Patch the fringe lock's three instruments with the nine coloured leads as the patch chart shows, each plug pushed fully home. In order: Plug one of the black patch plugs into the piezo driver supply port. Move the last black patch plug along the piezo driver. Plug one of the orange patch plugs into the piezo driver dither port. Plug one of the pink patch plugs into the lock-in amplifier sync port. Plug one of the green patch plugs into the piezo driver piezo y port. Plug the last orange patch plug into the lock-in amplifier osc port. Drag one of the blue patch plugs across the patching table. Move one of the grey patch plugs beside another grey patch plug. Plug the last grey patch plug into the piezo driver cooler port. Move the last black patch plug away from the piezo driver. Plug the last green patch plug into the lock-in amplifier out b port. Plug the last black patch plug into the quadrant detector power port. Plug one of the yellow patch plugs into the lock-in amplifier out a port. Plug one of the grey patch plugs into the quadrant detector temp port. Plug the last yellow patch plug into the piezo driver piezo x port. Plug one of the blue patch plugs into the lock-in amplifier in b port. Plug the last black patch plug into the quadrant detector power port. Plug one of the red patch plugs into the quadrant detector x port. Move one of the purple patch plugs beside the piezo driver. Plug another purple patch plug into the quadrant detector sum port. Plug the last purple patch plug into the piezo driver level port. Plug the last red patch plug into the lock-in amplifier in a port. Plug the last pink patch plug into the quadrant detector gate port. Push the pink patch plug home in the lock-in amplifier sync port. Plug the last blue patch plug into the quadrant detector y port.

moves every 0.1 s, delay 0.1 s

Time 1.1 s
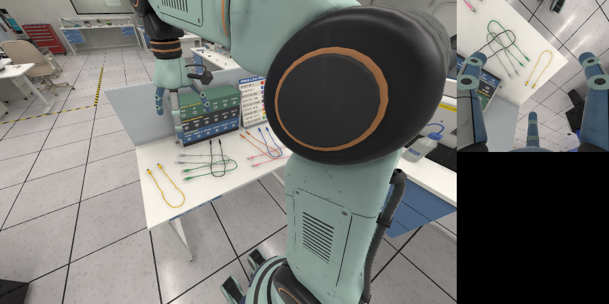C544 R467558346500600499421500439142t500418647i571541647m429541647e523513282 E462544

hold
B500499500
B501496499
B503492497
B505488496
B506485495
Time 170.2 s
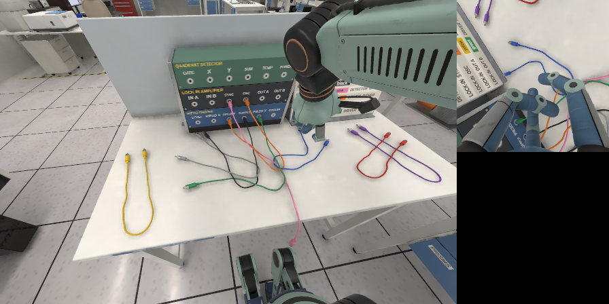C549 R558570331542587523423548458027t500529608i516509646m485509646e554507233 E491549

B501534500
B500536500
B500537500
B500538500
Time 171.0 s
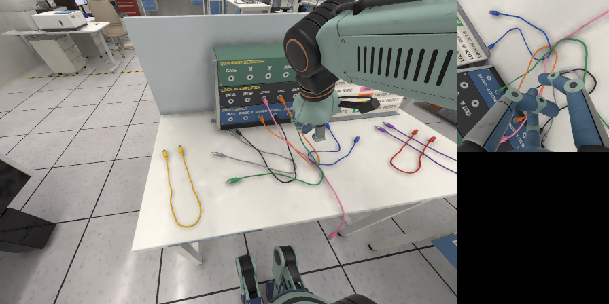C549 R558570331543587523423549458027t500529608i516509646m485509646e554506233 E491549

B500534500
B501532500
B501531500
B500528500
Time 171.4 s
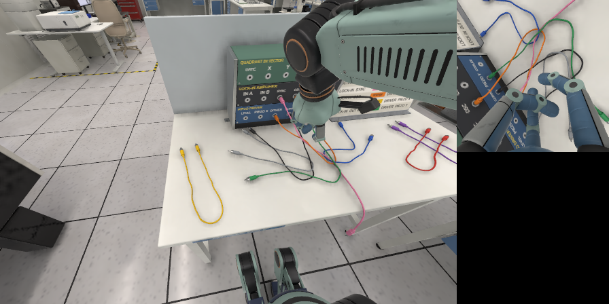C549 R558570331543587523423549458027t500529608i516509646m485509646e554506233 E491549

B500525501
B500521501
B500517500
B500513499
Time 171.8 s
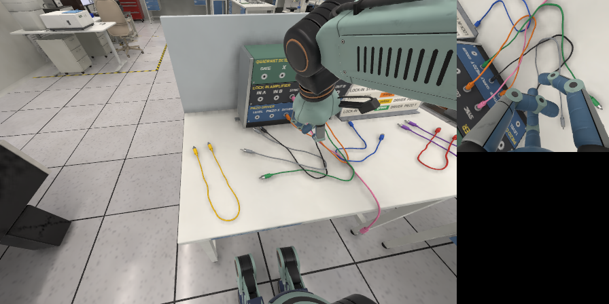C549 R558570331543587523423549458027t500529608i516509646m485509646e554506233 E491549

B500509500
B500505500
hold
hold
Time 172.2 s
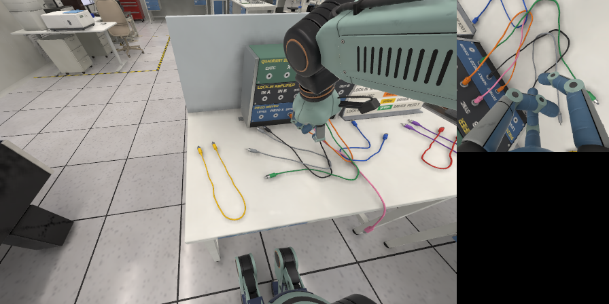C549 R558570331543587523423549458027t500529608i516509646m485509646e554506233 E491549

R499501502503507504500
R496503505507515508500
R494505507511523512500
R493506508513528515500
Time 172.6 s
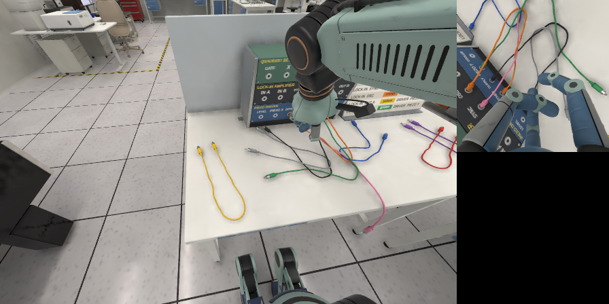C549 R557571333538589524412543480027t500529608i516509646m485509646e553506234 E491549

R492506508513531516500
R491506508512533517500
R491506508512534518500
R491506506511533517500
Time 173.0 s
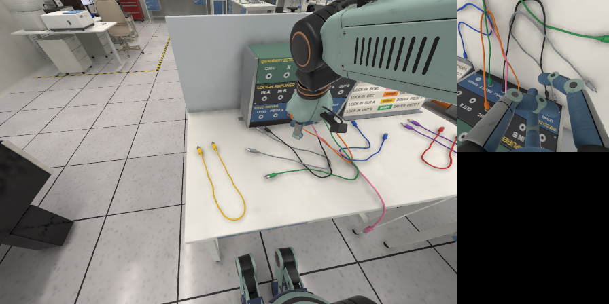C549 R553574337527593525407518532027t500529608i516509646m485509646e552507236 E491549

R490506505510533517500
R489507505509534517500
R490507505508534517500
R490507504507534517500
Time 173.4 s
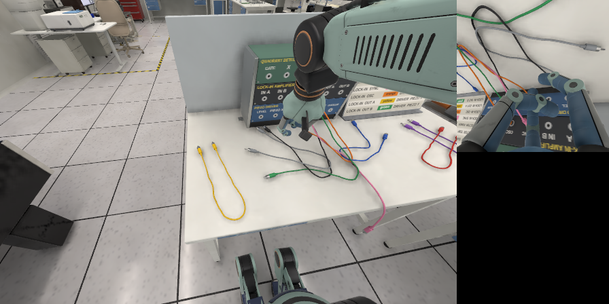C549 R548577339517595527434490575027t500529608i516509646m485509646e551507237 E491549

R489506503507534517500
R489507503506535518500
R489507504505535518500
R490506505505535518500
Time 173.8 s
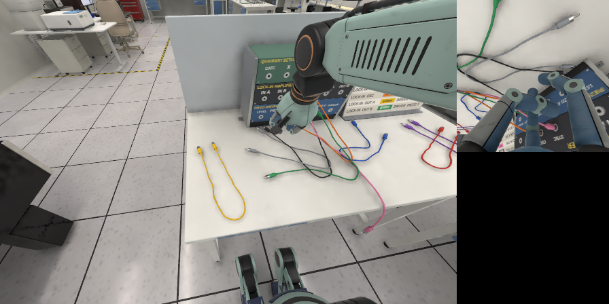C549 R543580341507595529486472595027t500529608i516509646m485509646e551507237 E491549

R491506505504535518500
R492506505503535518500
R493506507503535518500
R494505508502535518500
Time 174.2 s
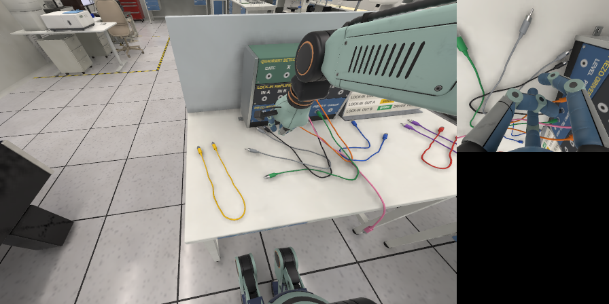C549 R539583343498594533544471585027t500529608i516509646m485509646e551507238 E491549

R494505509501534518500
R495505511501534519500
R496505511501534519500
R496505511500535519500
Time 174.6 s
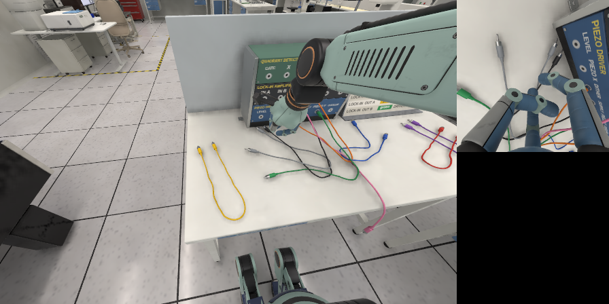C549 R536585348490592537586489550027t500529608i516509646m485509646e550507240 E491549

R495505511499534519500
R495505511499534519500
R496505511499535520500
R497505511498534520500
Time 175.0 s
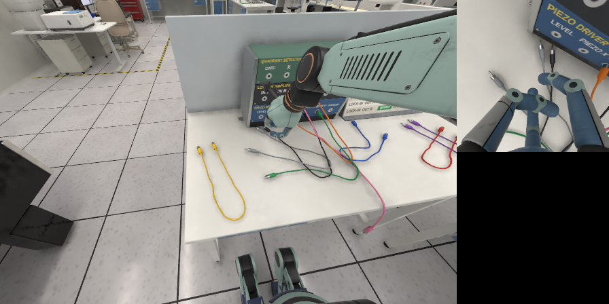C549 R534587353485589542599517500027t500529608i516509646m485509646e550507243 E491549

R496505511498533520500
R496505511498533520500
R496505510497532520500
R496505510497531520500
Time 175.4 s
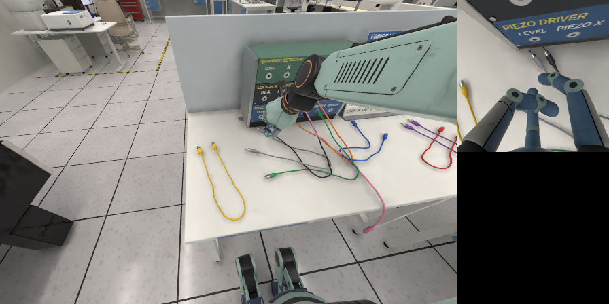C549 R532589358480586547577543453027t500529608i516509646m485509646e549508246 E491549

R497504508498525516500
R497502506498519512500
R498501504499510507500
hold
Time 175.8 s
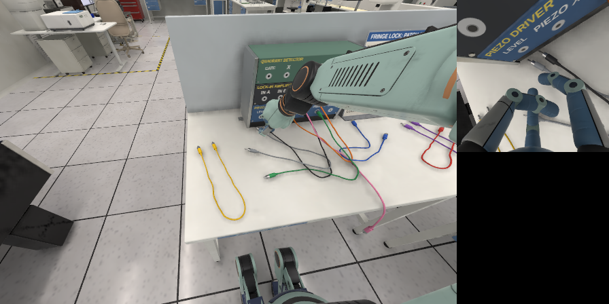C549 R531590361479584550551553433027t500529608i516509646m485509646e549508247 E491549

hold
hold
R501508508500499500500
R502517516500498500500
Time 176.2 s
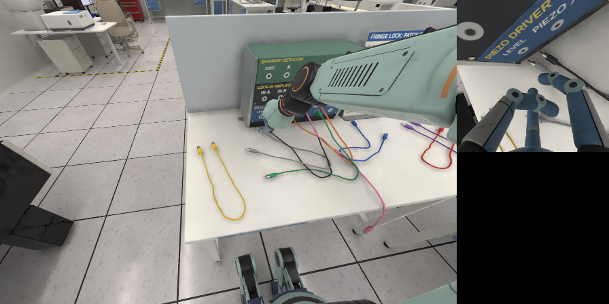C549 R531592362478584551552554433027t500529608i516509646m485509646e549509249 E491549

R501521516
R501519509500499499500
R501511504
R501505502
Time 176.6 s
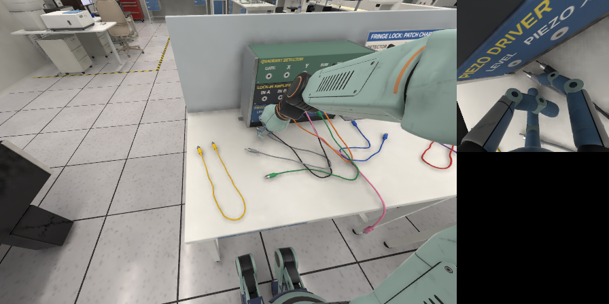C549 R532599367478584550553553434027t500529608i516509646m485509646e549510256 E491549

R501502501
R501502501
R501502501
R501503501
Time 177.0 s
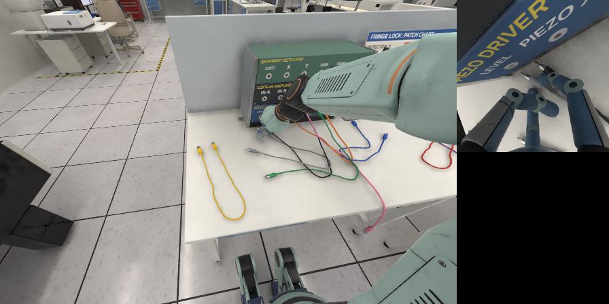C549 R532600367478584550553553434027t500529608i515509646m485509646e549511257 E491549

R501505501
R500506500i500500501m500501501
R500505500i500501502m499503502
Ri502503503m498506503
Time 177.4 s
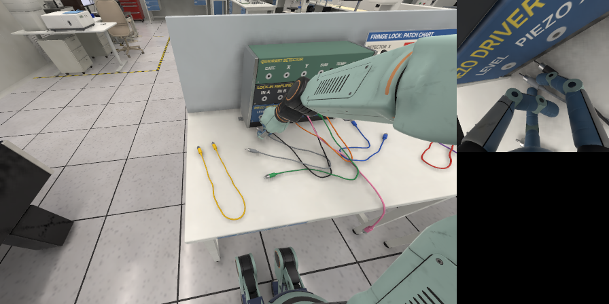C549 R533601367478584550553553434024t500529608i514506646m486506645e549511258 E491549

Ri502506503m497508504
Ri503508503m496511505
Ri503509502m495513505
Ri503509500m493515504
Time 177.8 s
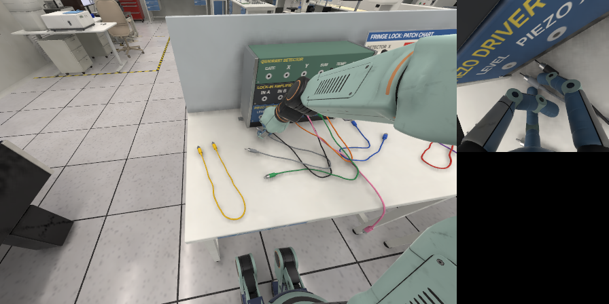C549 R532600368478584550553553434025t500529608i515509648m487507646e549511257 E491549

Ri503508499m492516504
Ri503506498m490517503
Ri495497499m505504501
Ri485489493m517494491
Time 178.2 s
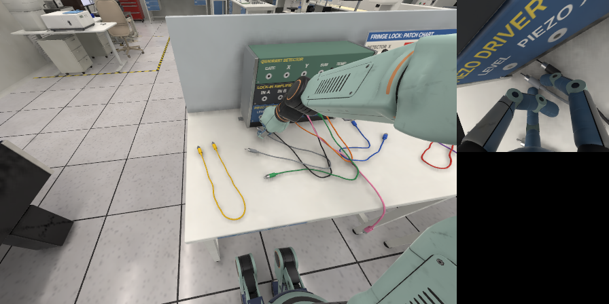C549 R532600368478584550553554434027t500529608i515513646m486508646e549511257 E491549

hold
Ri488494494m513497493
Ri489499495
Ri489501495
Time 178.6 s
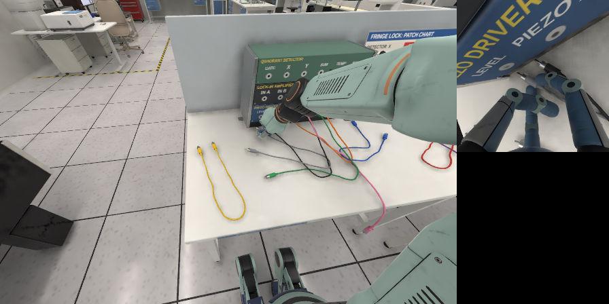C549 R533602367478584550553553434020t500529608i513505645m490503644e549511258 E491549

Rm512500495
Rm512499495
hold
Ri489500496
